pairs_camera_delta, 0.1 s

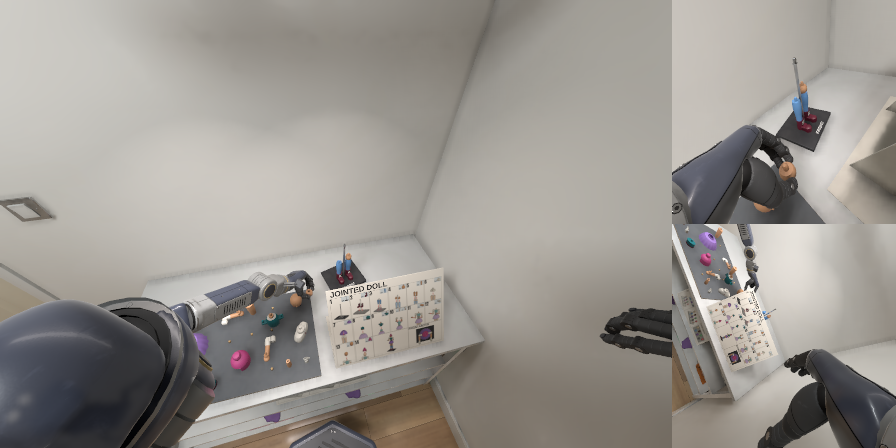R 456 200 306, 27 55 79, -62 -53 57, 96, tips 15 -12 123, 21 106 124, 4 106 125, -13 107 122, -28 104 102. L -104 258 848, 37 74 56, -20 66 -73, 19, tips 16 -29 124, 24 -63 125, 6 -64 125, -10 -43 56, -22 -41 51. Base. Camera 910, 0 -74 -68

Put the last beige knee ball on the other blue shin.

R: position x=+0 y=+1 z=+0 thumb thumb_x=+0 thumb_y=+0 thumb_z=+0 | L: position x=+14 y=-18 z=+11 rotation rx=+0.5 ry=-6.9 rz=-6.0 grip=-15 thumb thumb_x=+0 thumb_y=-14 thumb_z=-4 index index_x=-1 index_y=+8 index_z=-2 middle middle_x=+1 middle_y=+6 middle_z=-2 ring ring_x=+0 ring_y=+1 ring_z=+0 little little_x=+0 little_y=+0 little_z=+0 | base forward=+0 left=+0 turn_left=+0.0
